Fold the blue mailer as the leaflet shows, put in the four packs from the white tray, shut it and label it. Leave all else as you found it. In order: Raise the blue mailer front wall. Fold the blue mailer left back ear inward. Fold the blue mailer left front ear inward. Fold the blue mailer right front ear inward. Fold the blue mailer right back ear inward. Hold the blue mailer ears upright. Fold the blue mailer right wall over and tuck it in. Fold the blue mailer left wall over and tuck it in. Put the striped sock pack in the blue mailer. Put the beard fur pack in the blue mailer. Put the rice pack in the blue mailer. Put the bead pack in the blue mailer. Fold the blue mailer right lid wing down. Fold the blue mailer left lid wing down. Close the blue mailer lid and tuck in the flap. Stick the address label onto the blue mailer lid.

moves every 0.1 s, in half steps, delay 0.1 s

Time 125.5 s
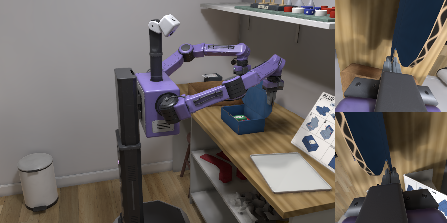C521 R636649656501599511596496528006e575607593 L614649731506600492404503472006e528600751

R489500501501530502500 L490500494498470501500
R487500501499538503500 L489500492498462501500
R485500502499542503500 L487498489499458503500
R483500503500544504500 L488498486497456504500
R481500504501544502500 L488498486497456504500
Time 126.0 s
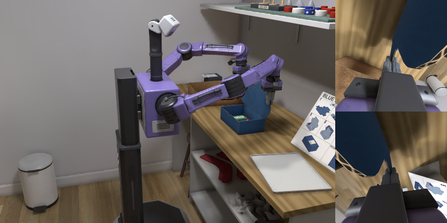C521 R634649656502599511600497506006e574604591 L612649731507600493413502452006e526597751

R481500506501544502500 L487500485498454501500
R481500506501544502500e492486491 L487500482498454501500
R480500509501546502500e492486491 L487500482499456498500
R480500509502544499500 L489500481499456498500e486482499
R478502510502544499500 L488500479498456497500
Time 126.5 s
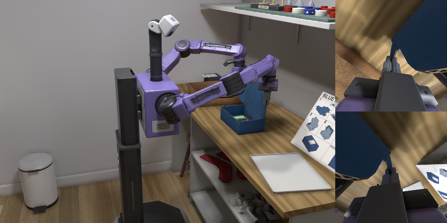C521 R630649656505599510596498471006e572601588 L609649728508600494435501424006e523592750

R479502512503544498500 L487502477498456497500
R479502512503544498500 L487502477500456496500
R479502512503544496500 L488502479500458496500
R479502512503544496500 L490502478500458496500
R480502514504544495500 L490502478499456494500
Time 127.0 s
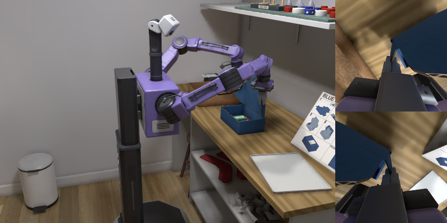C521 R626649658510599509580497440006e569595586 L606649725513599498464502407006e519587749

R483502514504542495500e487482501 L492502477499456494500e487478485
R483504514506542494500 L492502477498456492500
R483504514506542494500 L493504479498458492500
R481504515507544492500 L493504479497458490500
R481506515507542492500 L492506477499458489500
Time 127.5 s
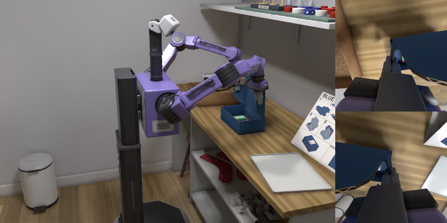C521 R622650660517598508556497417006e565590586 L604650720518598502498502400006e516582746

R477510513508540486500 L489508476498460485500
R475514509513536481500e474472491 L485512478501464477500
R473520506514528472500e469470481 L480518481503472469500
R473524501514518467500 L477524483507482464500
R473530497513508463500 L474530487508490461500e450458457
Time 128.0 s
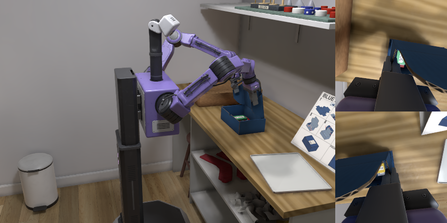C521 R617652663532594509528500404006e559584586 L602652716531595509527500404006e510574739

R472534495512504461500 L473532488511496459500e451458434
R474536494511500459500 L475536489511500459500e454456395
R475538493511500459500 L477536492511502459500e458464344
R481534495510498465500 L480532497511500466500e474478361
R484530495508498470500 L481530499509500472500e490494414
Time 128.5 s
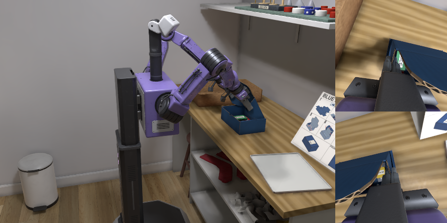C521 R611659661560578516524501403006e550575585 L596659713559579518531498405006e499565720

R487526498507500475500 L486526499507500475500e506502474
R488524500507500475500 L489526497505502476500e519506521
R491524500506500478500 L490524494505502476500e530510554
R493518499505498481500e507504521 L493516492503502480500e531512558
R496510500503500489521 Le521508537
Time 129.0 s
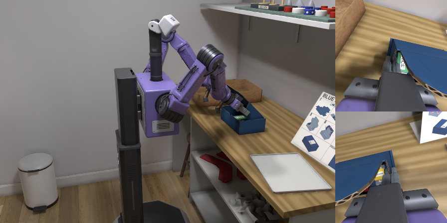C521 R608665660575563521525502403005e548573591 L593665713574564522530498405006e501565713

L501502497
R497496499500500500500
R486486496
R469470490501500502500e473486469
R462462485508500509500e480496428
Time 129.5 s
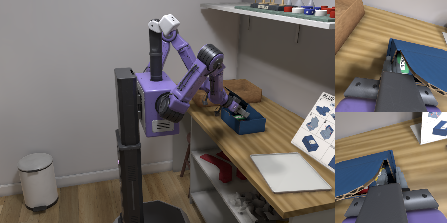C521 R607665660578559522525502403026e547573592 L592666712577560522530497405006e503566718

R466462480517498522500e493514389
R479468480525496532500e511540365
R488476479528496537500e510548371
R494482481528494537500
R496486484530496536500
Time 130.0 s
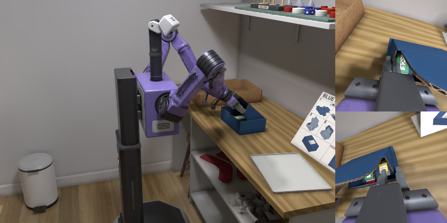C521 R600658656567568531525519405026e546577570 L592666712577560522530497405006e503566718

R498488485530496536500
R498488485530496536500
R500488484528496537500
R498490485528496537500
R500490484528496537500
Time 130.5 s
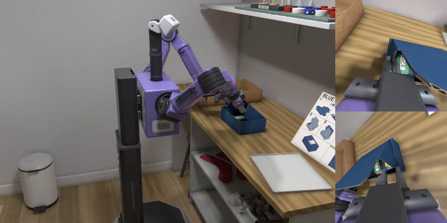C521 R599655652545575549519546413026e545589551 L592666712577560522530497405006e503566718

R498490485530494536518
R499488487529494534500
R499488487529496534500
R499488489528496537500
R500488491528496537500
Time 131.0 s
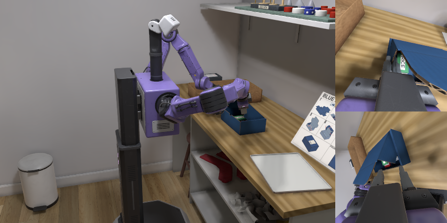C521 R599652649522571567506567426044e546604540 L592666712577560522530497405006e503566718

R499488494528494537500
R500488496530496536500
R502486499530496536500
R503486501530496536500
R502486503528494537500
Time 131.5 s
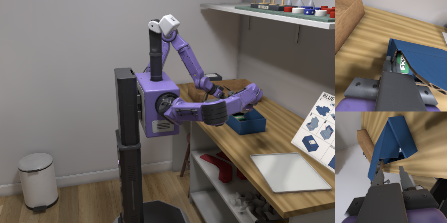C521 R599650647501558582486581443044e548614536 L592666712577560522530497405006e503566718

R500486504528496537500
R501484506530496536500
R502484508530496536500
R503484510530496536500
R502484512530496536500
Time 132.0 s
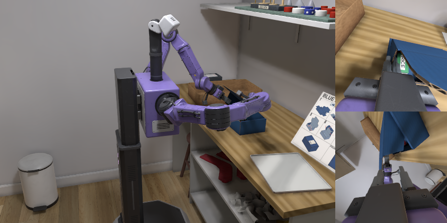C521 R600646648484536592464584460044e551618537 L592666712577560522530497405006e503566717

R502484512530496536500
R501484511530496536500
R503486510526496534500
R502488508522496527500
R501492506514498517500
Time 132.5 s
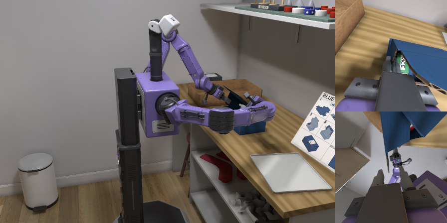C521 R600643651474510596442578477044e555623540 L592666712577560522530497405006e503566717

R501496502508498509500
hold
hold
hold
R496500514499500498500
